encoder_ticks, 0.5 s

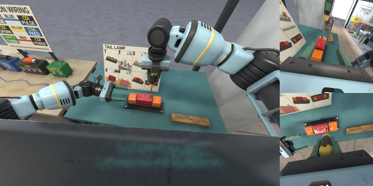R joints 94 17 -79 92 87 -100 77, 441 -37 252, 1 0 -100, -5 -100 -1, 32. L joints 61 51 -82 92 -18 47 -108, 420 113 148, 0 -99 -16, -100 0 -1, 70. Torso joints 520. Base. Head 4 52. Camera 82 5 597, 62 4 -79, 6 -100 0
3114,2242,1146,3093,3039,915,2923,32,2747,2634,1115,3097,1845,2579,823,70,520,0,0,2048,2089,2639

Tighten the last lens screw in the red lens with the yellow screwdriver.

3106,2237,1160,3084,3033,904,3616,23,2749,2635,1115,3100,1844,2577,824,70,519,0,0,2048,2089,2639
